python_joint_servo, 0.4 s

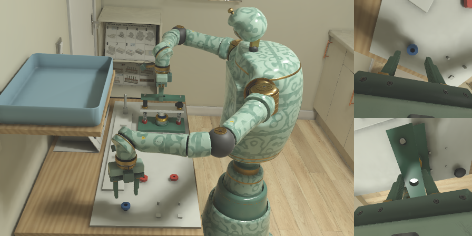R joints 101 33 -89 112 -121 112 43, 420 -110 168, -1 0 -100, 0 -100 0, 40. L joints 88 57 -87 70 119 -102 -30, 539 453 84, 0 0 -100, -96 -27 0, 56. Torso joints 347. Base. Camera 474 1469 964, -7 -86 -50, -100 5 7
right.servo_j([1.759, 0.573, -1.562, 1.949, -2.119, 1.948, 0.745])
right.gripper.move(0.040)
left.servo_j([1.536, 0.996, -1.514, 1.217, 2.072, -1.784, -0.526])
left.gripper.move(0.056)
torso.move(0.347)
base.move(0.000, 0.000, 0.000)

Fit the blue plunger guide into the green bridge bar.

right.servo_j([1.743, 0.573, -1.568, 1.954, -2.131, 1.935, 0.755])
right.gripper.move(0.056)
left.servo_j([1.537, 0.995, -1.514, 1.216, 2.073, -1.784, -0.526])
